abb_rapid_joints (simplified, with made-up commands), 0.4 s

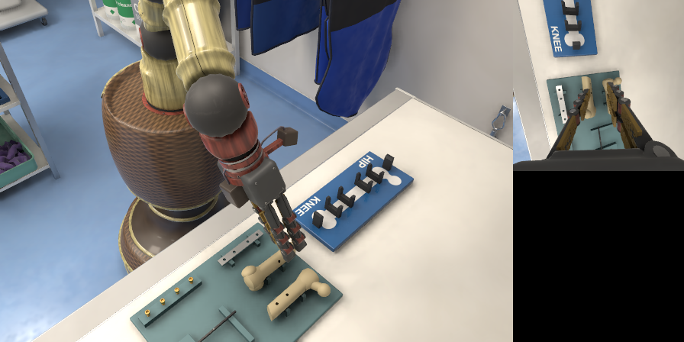R joints 44 28 -5 93 23 53 55, 580 -409 106, 35 9 -93, 88 -38 30, 36. Torso joints 38. Base. Camera 757 -825 730, -34 61 -72, 88 48 0
MoveAbsJ [43.9,28.4,-4.5,93.4,22.8,53.0,55.2], v10, fine, tool0;
g_MoveTo 35.7;
Set_torso [38.1];
Set_base [0.0,0.0,0.0];

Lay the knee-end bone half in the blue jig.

MoveAbsJ [39.9,38.0,-7.3,79.2,7.2,71.1,66.8], v150, fine, tool0;
Set_base [-0.2,0.0,0.0];
